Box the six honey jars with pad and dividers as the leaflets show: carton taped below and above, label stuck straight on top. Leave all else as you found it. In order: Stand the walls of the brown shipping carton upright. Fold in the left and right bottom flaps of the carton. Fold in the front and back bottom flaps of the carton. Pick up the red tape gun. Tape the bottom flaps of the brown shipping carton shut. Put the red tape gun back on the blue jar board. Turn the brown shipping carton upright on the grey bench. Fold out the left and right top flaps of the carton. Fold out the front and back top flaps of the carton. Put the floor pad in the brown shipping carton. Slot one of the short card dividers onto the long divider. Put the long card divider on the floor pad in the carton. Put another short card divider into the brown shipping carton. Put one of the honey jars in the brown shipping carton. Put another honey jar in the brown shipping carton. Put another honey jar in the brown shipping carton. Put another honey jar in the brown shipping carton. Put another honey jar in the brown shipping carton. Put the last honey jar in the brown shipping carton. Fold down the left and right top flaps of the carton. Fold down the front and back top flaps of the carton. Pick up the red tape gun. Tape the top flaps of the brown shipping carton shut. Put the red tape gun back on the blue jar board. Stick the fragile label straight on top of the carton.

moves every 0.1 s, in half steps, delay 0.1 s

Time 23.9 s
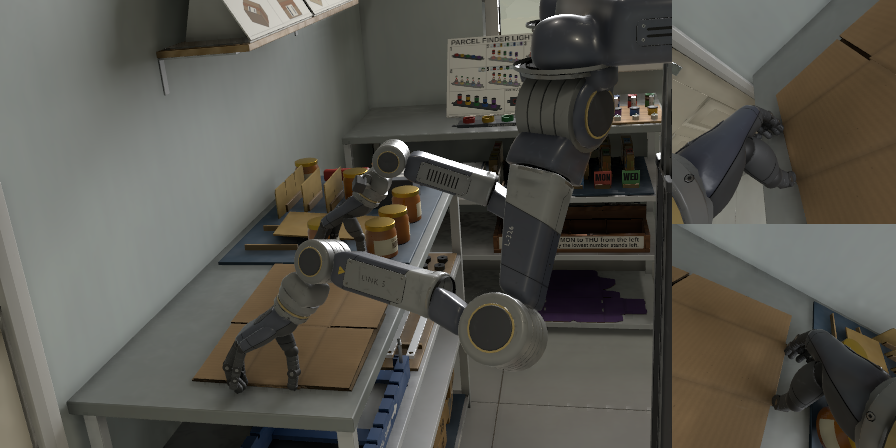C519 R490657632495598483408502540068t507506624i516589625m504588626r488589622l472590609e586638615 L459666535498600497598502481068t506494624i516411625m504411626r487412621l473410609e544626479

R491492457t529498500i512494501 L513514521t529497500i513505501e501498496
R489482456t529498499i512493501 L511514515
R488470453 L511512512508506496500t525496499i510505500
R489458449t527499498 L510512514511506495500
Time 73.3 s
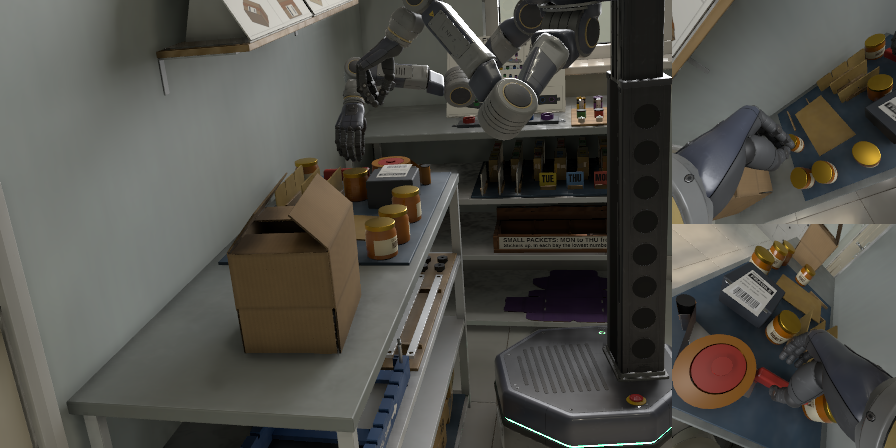C519 R505646797500600500476500403045t515517625i521576625m504577625r488577622l473579609e582612825 L518588687500600500597500477000t512455622i522450626m504448625r488449622l473447609e578589635

R505548503
R503540499
R503538499500500500500
R502534501
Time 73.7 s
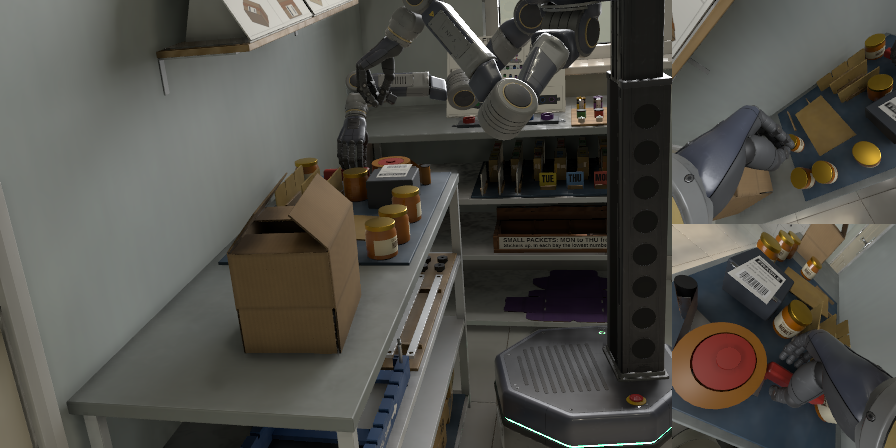C519 R505656797500600500476500403045t515517625i521576625m504577625r488577622l473579609e584614824 L518588687500600500597500477000t512455622i522450626m504448625r488449622l473447609e578589635

R502520501
hold
hold
Rt500505500i500496500m500496500r500496500l500496500
Rt500506500i500495500m500495500r500495500l500495500
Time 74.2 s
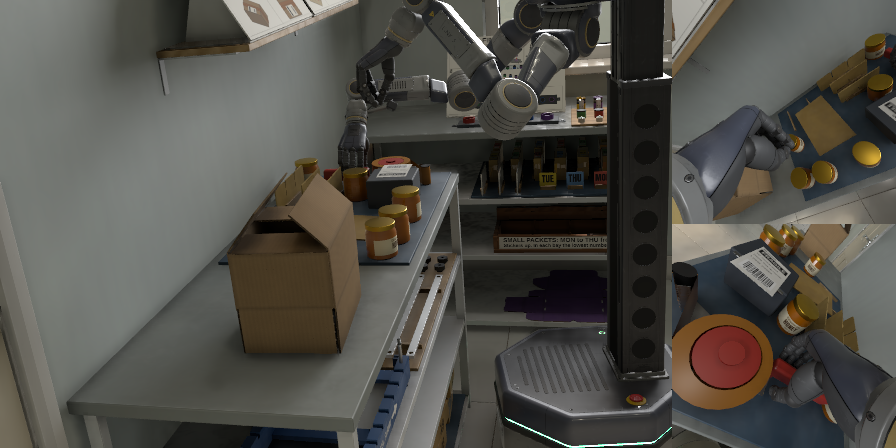C519 R505660797500600500476500403045t515517625i521576625m504577625r488577622l473579609e584615823 L518588687500600500597500477000t512455622i522450626m504448625r488449622l473447609e578589635

Ri500495500m500495500r500495500l500495500
Rt500505500i500495500m500495500r500494500l500495500
Rt500505500i500495500m500495500r500494500l500495500
Rt500505500i500495500m500495500r500494500l500495500
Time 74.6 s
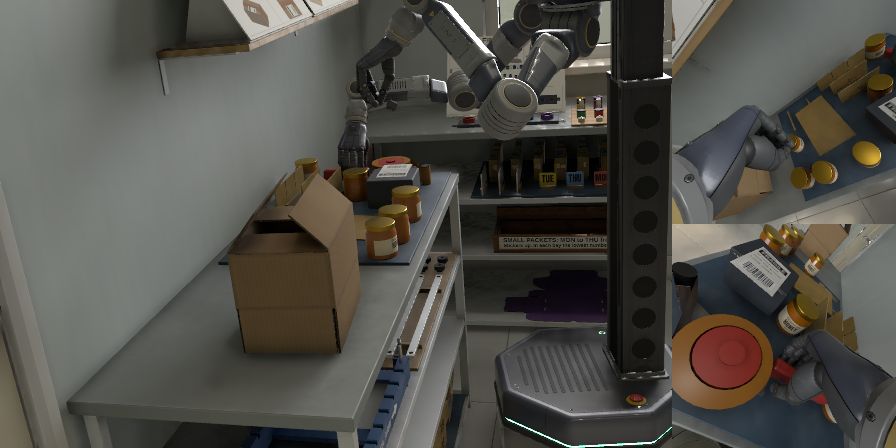C519 R505660797500600500476500403032t515523625i521570625m504571625r488571622l473573609e584615823 L518588687500600500597500477000t512455622i522450626m504448625r488449622l473447609e578589635

Rt500505500i500495500m500495500r500494500l500495500
Rt500505500i500495500m500495500r500494500l500495500
Rt500505500i500495500m500495500r500494500l500495500
Rt500500499i500499500m500494500r500499499l500495500
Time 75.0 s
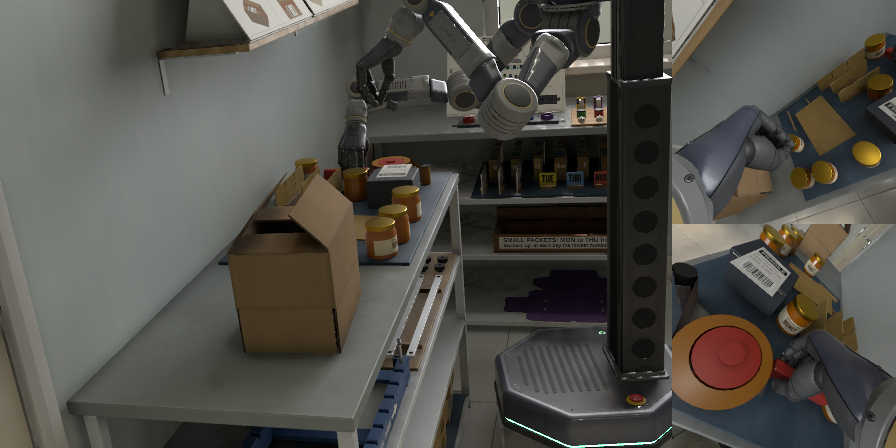C519 R505660797500600500476500403021t515529625i521564626m504564626r487564622l473566609e584615823 L518588687500600500597500477000t512455622i522450626m504448625r488449622l473447609e578589635

Rt501516495i500493498m500497499r500497499l500496500
Rt503532487i500485494m500494496r500495498
Rt505542479i499479491m500491494
Rm500490495r501495498l500497499
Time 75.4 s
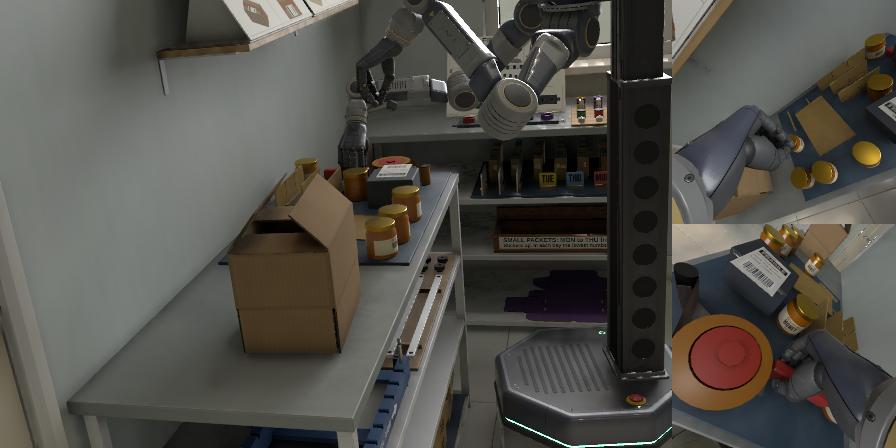C519 R505660797500600500476500403017t515530624i521562625m504562625r487562622l472561609e584615823 L518588687500600500597500477000t512455622i522450626m504448625r488449622l473447609e578589635

Rt505540480i499479491r501494498
Ri500478491m501489496
Rt504539480r501495499l501498500
hold
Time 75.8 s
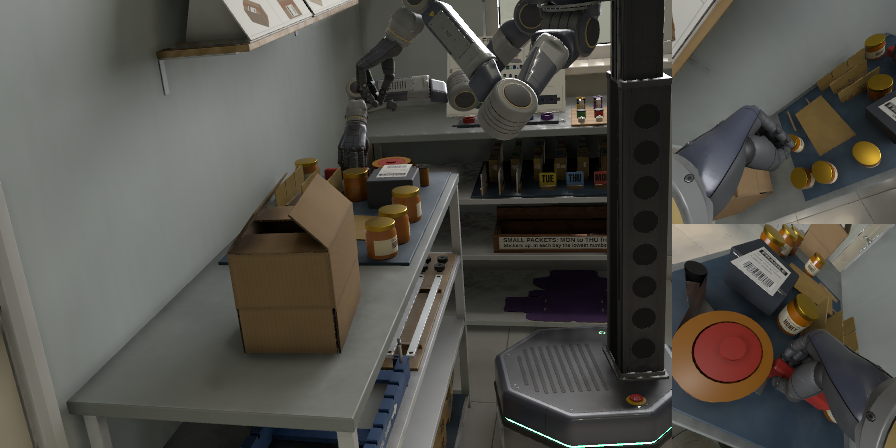C519 R505660797500600500476500403016t517532624i522562625m504562625r488561621l472560609e584615823 L518588687500600500597500477000t512455622i522450626m504448625r488449622l473447609e578589635

R503498499
R504492498501500503500
R510464490510498517500
R517434482519494532500
R524422475523492537500
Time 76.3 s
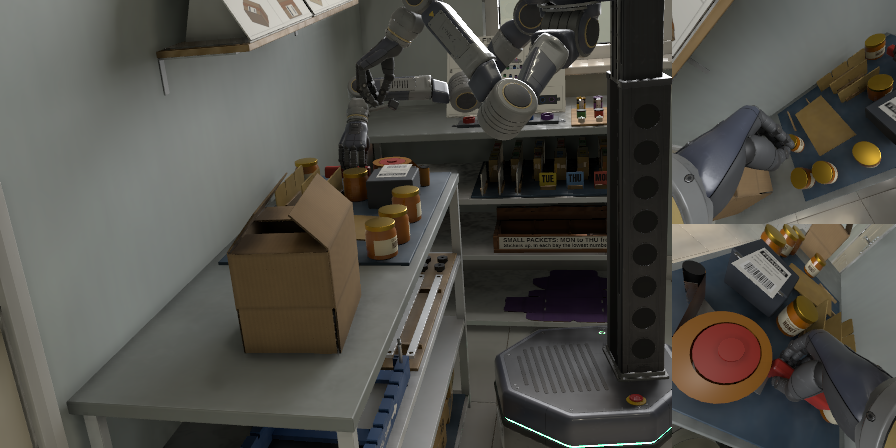C519 R506657796495600503477502403016t517531624i522562625m505562625r488561622l473559609e587616824 L518588687500600500597500477000t512455622i522450626m504448625r488449622l473447609e578589635

R526424469524492536500
R530430463527492535500
R533438459528492534500
R538444458528492534500t501540480
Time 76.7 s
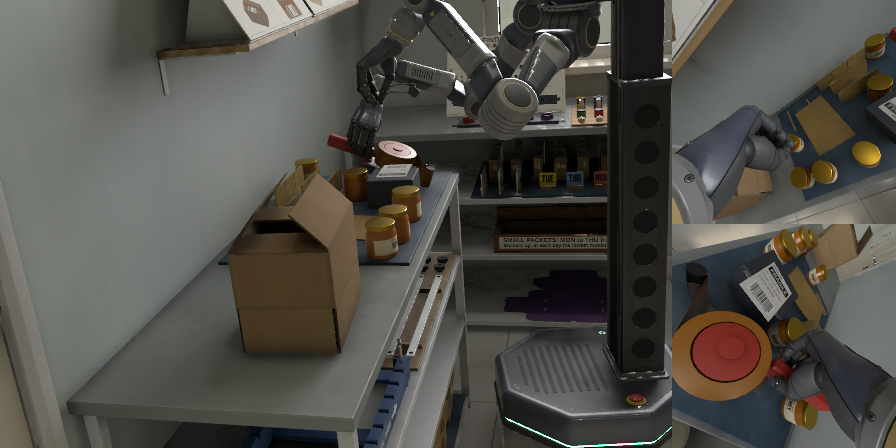C519 R510641790466592520481514403016t517531624i522562625m505561625r488560621l473559609e595623824 L518588687500600500597500477000t512455622i522450626m504448625r488449622l473447609e578589635

R543446459527492535500e522516496
R549450461527494535500e529518493
R552456463526494537500e535522485
R555458465523496537500
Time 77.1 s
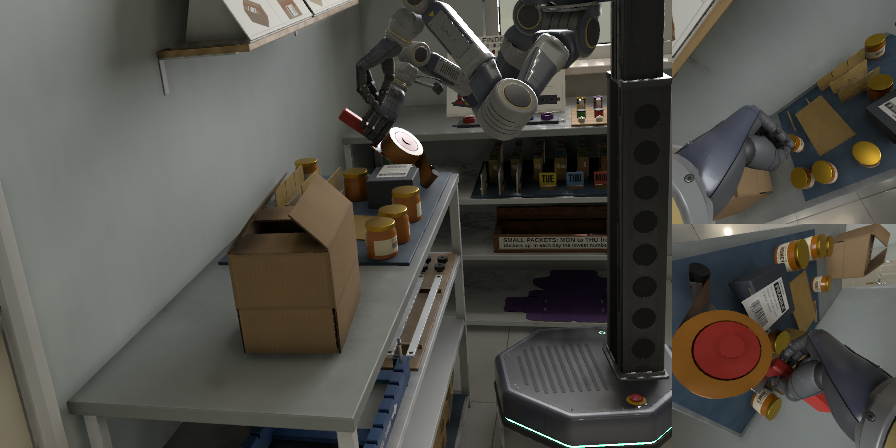C519 R518629782442573535480529406016t518532624i522563625m505561625r488560621l473558609e601627822 L518588687500600500597500477000t512455622i522450626m504448625r488449622l473447609e578589635

R555456470520498535500
R549444478514498529500
R536434493512498525500t499538480i498476489
R503434531517494521500
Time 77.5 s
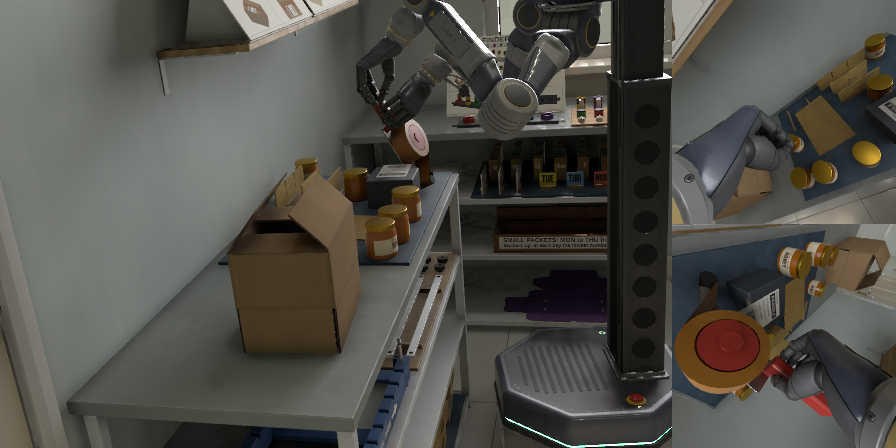C519 R529618775424550542474536411015t520533624i522564626m505561625r488559621l473558609e610632817 L518588687500600500597500477000t512455622i522450626m504448625r488449622l473447609e578589635

R473438568524490519500t496537481i499474489
R457440587526490518500
R455442590528490519500
R457440587527490521500
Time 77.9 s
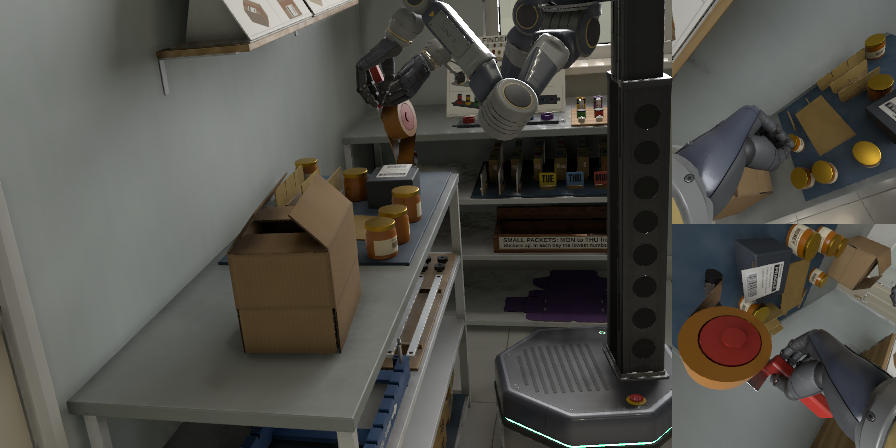C519 R524603787415530544472546415015t520533624i524565626m505562625r488559621l473558609e608628824 L518588687500600500597500477000t512455622i522450626m504448625r488449622l473447609e578589635

R459440585527490521500t494536481m500489495r500496498
R459440588528490519500
R461444582525490517500
R478464550517494511500
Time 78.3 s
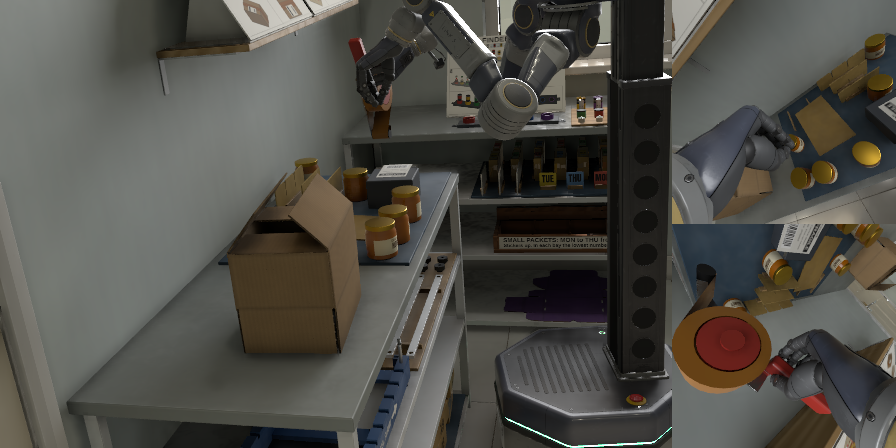C519 R514590807409508541471558424015t520533624i525565626m505562625r488560621l473558609e609622835 L518588687500600500597500477000t512455622i522450626m504448625r488449622l473447609e578589635

hold
R503498499t494537481
hold
R509496497
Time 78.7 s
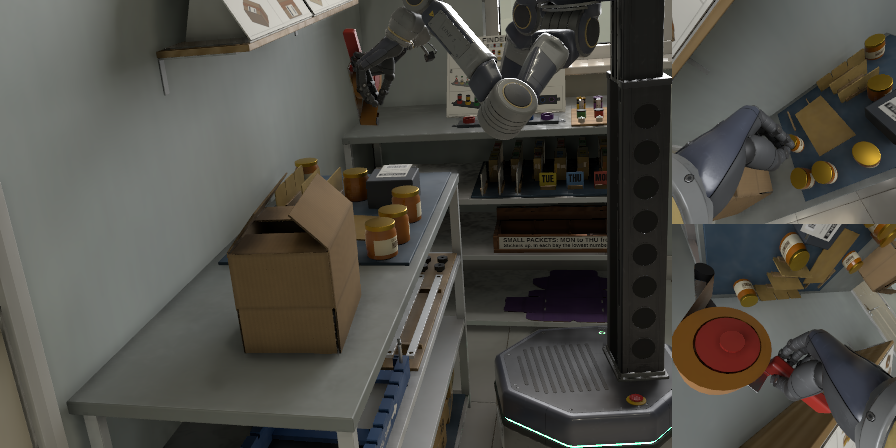C519 R511585813408500538470561427015t520533624i525564626m505562625r488560621l473558609e610620839 L518588687500600500597500477000t512455622i522450626m504448625r488449622l473447609e578589635

R543486486t493537481i494473488l501499500
R579470477
R585444478
R566424492
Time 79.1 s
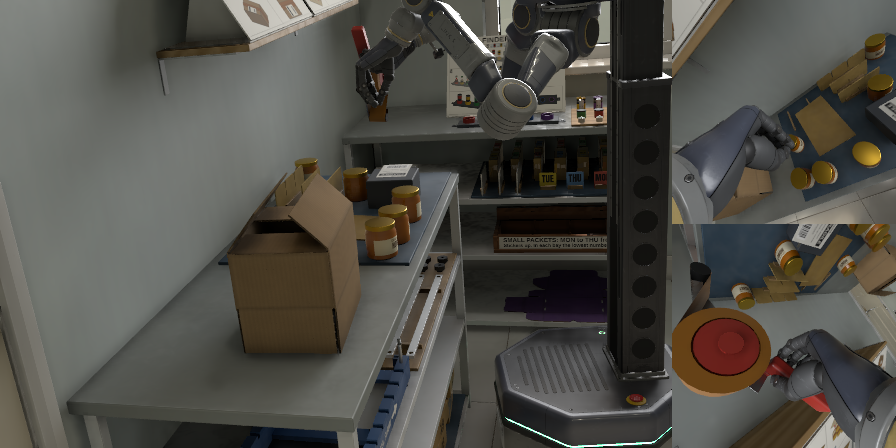C519 R519582810408500538470561427015t520532624i527563626m505562625r488560621l473558609e611621839 L518588687500600500597500477000t512455622i522450626m504448625r488449622l473447609e578589635

R526424508
R492432519t492539480
R487456515
hold
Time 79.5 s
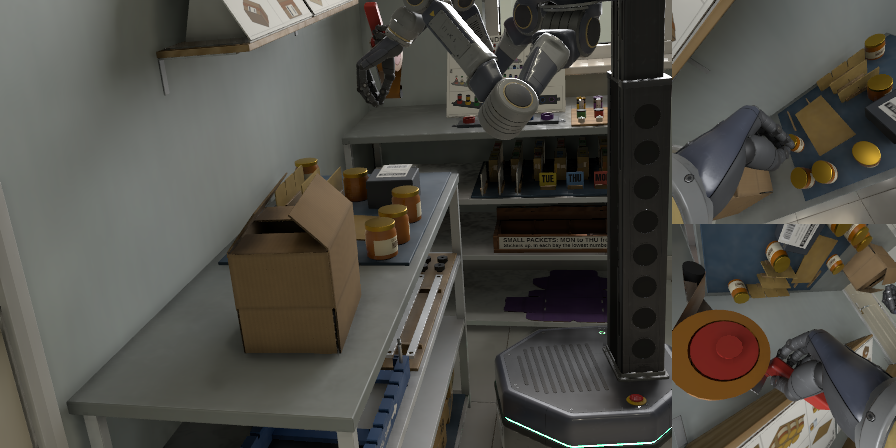C519 R526567811408501538470561427016t519532624i527562625m505561625r488560621l474559609e602608847 L518588687500600500597500477000t512455622i522450626m504448625r488449622l473447609e578589635

R504496498
Rm500490496r501496499l502498499
hold
R502498501503500499500
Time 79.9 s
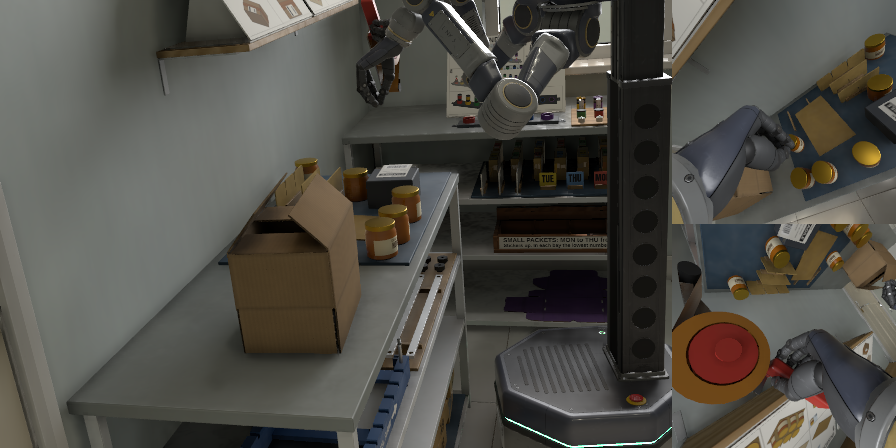C519 R526565811408500538470561427016t518531624i527562625m505561625r488560621l474559609e601606848 L518588687500600500597500477000t512455622i522450626m504448625r488449622l473447609e578589635

Ri492474488l502498499 B500501500
B500505499
B500510499
Rt494539480i496474488l501501500 B500515499
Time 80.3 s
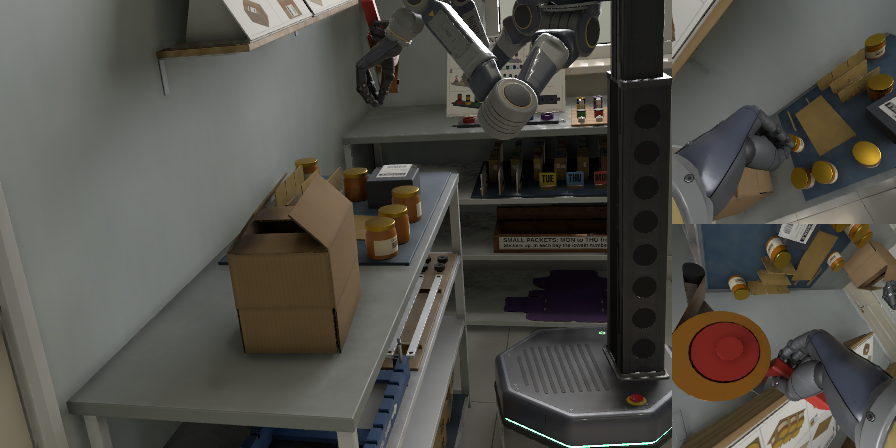C519 R526565811408500539470561427016t517532624i524563625m505562625r488560622l475559609e601606847 L518588687500600500597500477000t512455622i522450626m504448625r488449622l473447609e578589634

B500519498
Ri498475489m501490495l500501500 B500524497
Rt496538481i501476490l497501500 B499529497
B499534496
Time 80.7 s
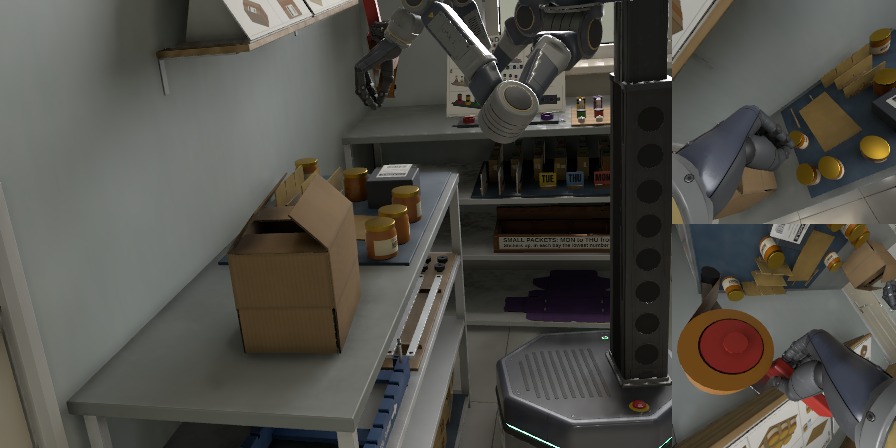C519 R525565804408500539469562427016t515532624i519564625m505562625r488559621l476560609e601606839 L517588679500600500597500476000t512455622i522450626m504448625r488449622l473447609e577589626

B500538496
Rt497537481i505477491 B500542495
B500546495
B500550495
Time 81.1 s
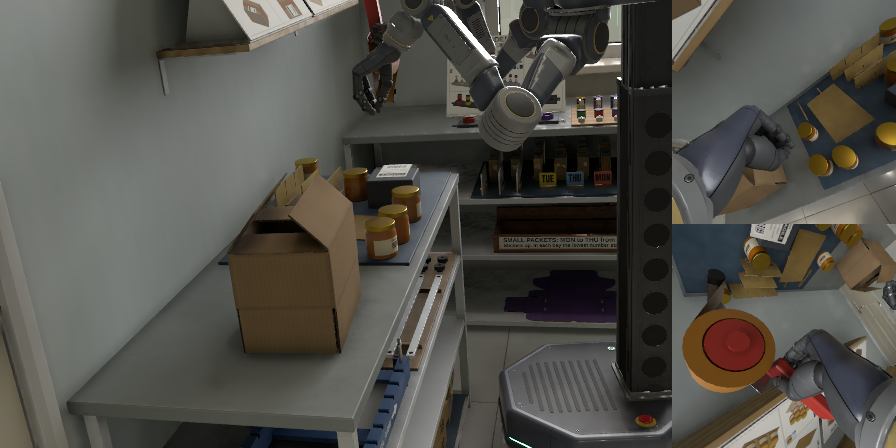C519 R525565789408500540468562428016t514533624i516564625m504563625r489559621l473560609e601606823 L515588664500600500597500475000t512455622i522450626m504448625r488449622l473447609e574589610

Rt497536482i501474489l500499500 B499554494
B499557493
B500559493
Rt498537481i496473488r500494498l501499500 B500562494
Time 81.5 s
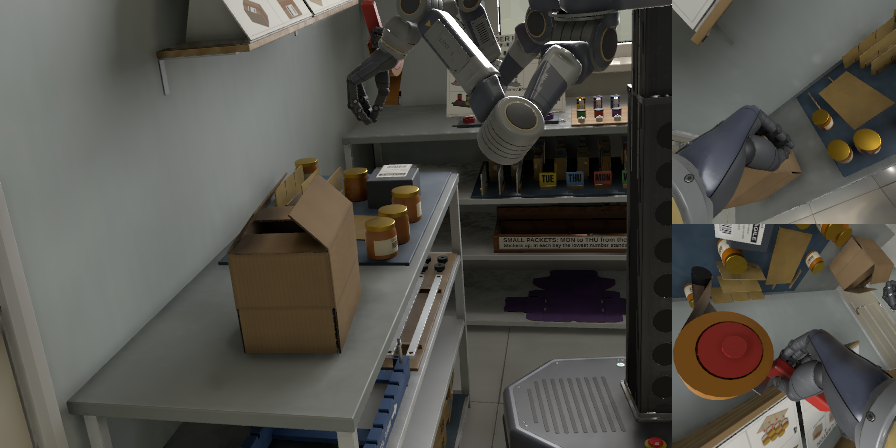C519 R525565767409500542467562428016t514533624i524564626m506563625r489561622l473560609e601606800 L512588643500600500596500473000t512455622i522450626m504448625r488449622l473447609e570589588

L501500498 B500565493
B500567493
B499568493
Rt499537481 B499569492
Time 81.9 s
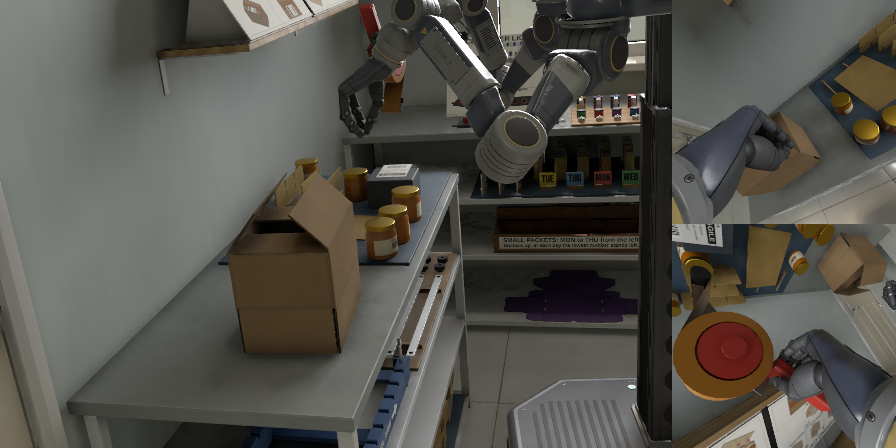C519 R523565741410500544466562429016t514532624i523564626m506563625r488561622l473560609e600606773 L508588617500600500596500471000t512455622i522450626m504448625r488449622l473447609e565589561

B500570492
B500571492
Rt500537482 B500572492
B500572492
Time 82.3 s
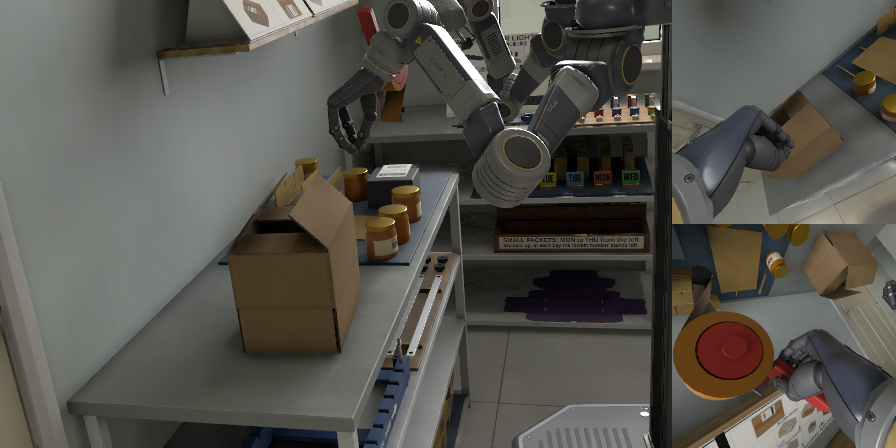C519 R521565713411500546464562430016t514532624i523564626m506563625r488561622l473560609e599606743 L503588590500600500595500469000t512455622i522450626m504448625r488449622l473447609e558589532

B499571493
B499570493
B500569492
B500567492
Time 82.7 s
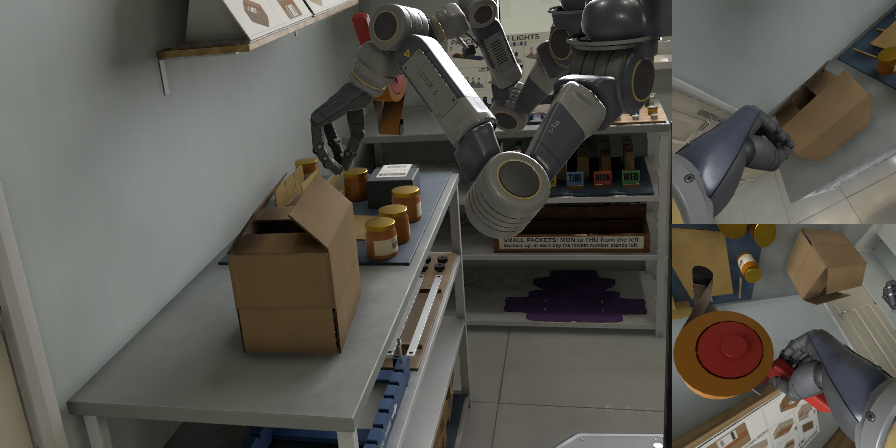C519 R518565684412500548462562431016t514532624i523564626m506563625r488561622l473560609e597606712 L497588561500600500594500466000t512455622i522450626m504448625r488449622l473447609e551589502

B499565493
Rt501537482m499489496l501499500 B499563493
B500561493
B500558494
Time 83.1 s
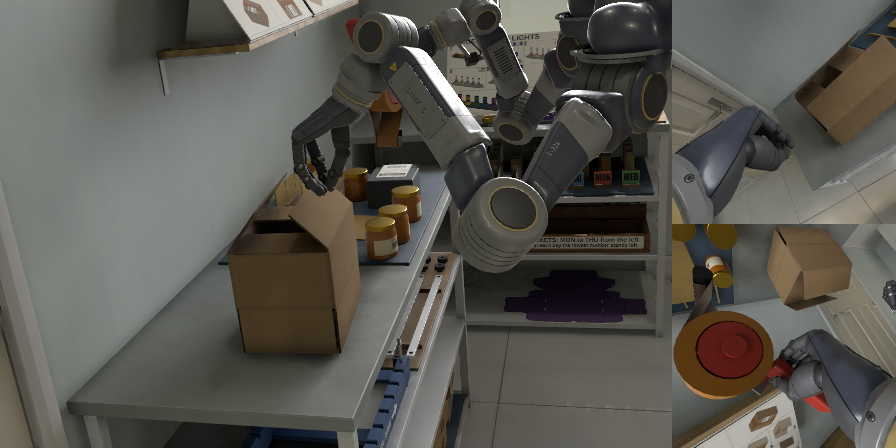C519 R515565658414500550461562432016t515532624i523564626m506563625r488561622l473560609e594606684 L491588535500600500593500464000t512455622i522450626m504448625r488449622l473447609e544589476

Rl499499500 B500555494
B500552494
B500549495
B499544495
